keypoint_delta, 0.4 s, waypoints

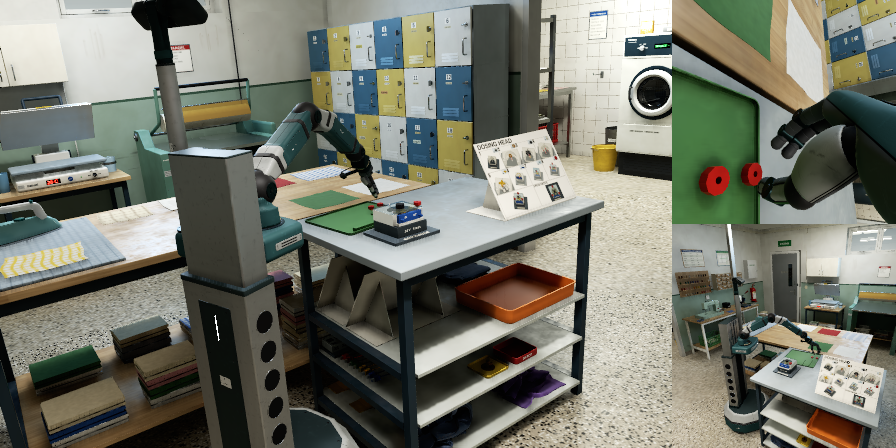R 115 561 2217, 39 92 -2, 5 0 100, 32, tips 15 23 124, 24 70 125, 7 70 125. Base. Camera 624, -2 29 96, 100 8 0

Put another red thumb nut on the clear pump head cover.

R513542500499499499500499499t500500500i500500500m500500500 B500500500
